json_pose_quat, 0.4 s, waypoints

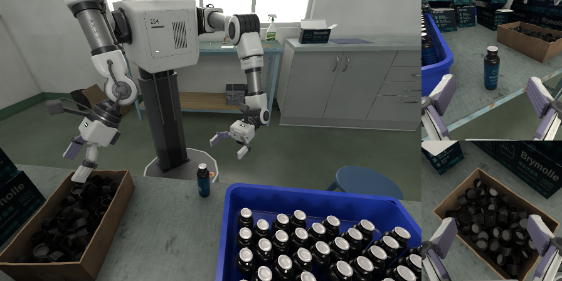R 542 -488 192, 7 -74 -67, -100 -9 0, 96. L 627 -101 115, 24 -96 -14, -97 -24 0, 96. Camera 1009 -414 489, -68 47 -56, 59 81 -4
{"right": {"position": [0.542, -0.488, 0.192], "rotation": [0.273, 0.674, -0.618, 0.300], "gripper": 0.096}, "left": {"position": [0.627, -0.101, 0.115], "rotation": [0.403, 0.596, -0.466, 0.516], "gripper": 0.096}}

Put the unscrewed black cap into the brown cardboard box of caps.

{"done": true}
